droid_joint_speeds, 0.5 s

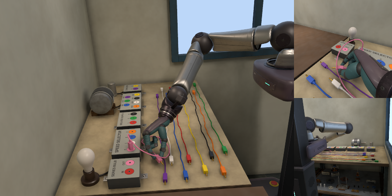R joints 40 98 68 97 44 -17 -93, 581 227 35, -6 61 -79, 97 23 11, 1, tips 16 35 124, 16 60 125, 7 44 66, -10 40 59, -21 40 54. Torso joints 716. Base. Camera 600 985 580, 0 -92 -40, -100 3 -8

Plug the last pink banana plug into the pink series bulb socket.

[-0.27, -0.40, 0.04, 0.10, -0.03, -0.50, -0.12, 1.00, 0.000, 0.000, 0.000, 0.000, 0.000, 0.000, 0.000, 0.002, -0.004, 0.000, 0.002, -0.002, -0.001, 0.002, -0.003, -0.001, 0.000, 0.000, 0.000]
